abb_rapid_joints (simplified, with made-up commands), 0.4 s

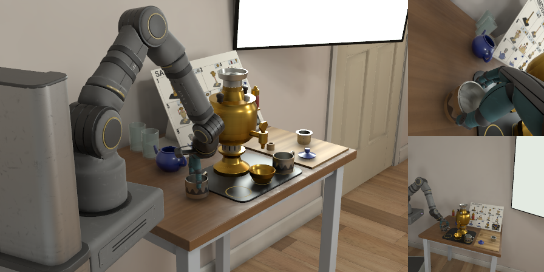R joints 1 41 -17 116 95 38 -135, 474 -31 49, 0 0 -100, 80 60 -1, 57, tips 13 6 105, 19 75 106, 5 75 105. Torso joints 566. Base. Camera -862 -691 730, 85 40 -35, 43 -90 -1
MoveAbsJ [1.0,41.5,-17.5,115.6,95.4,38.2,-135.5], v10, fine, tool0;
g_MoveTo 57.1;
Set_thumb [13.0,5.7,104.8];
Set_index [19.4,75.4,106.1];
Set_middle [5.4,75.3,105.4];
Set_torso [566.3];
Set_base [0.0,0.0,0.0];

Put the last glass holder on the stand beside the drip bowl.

MoveAbsJ [1.0,41.4,-17.5,115.7,95.4,38.2,-135.5], v50, fine, tool0;
g_MoveTo 42.1;
Set_thumb [13.9,22.5,103.5];
Set_index [18.4,67.3,106.5];
Set_middle [5.2,65.5,104.3];
Set_base [30.8,83.3,-10.7];
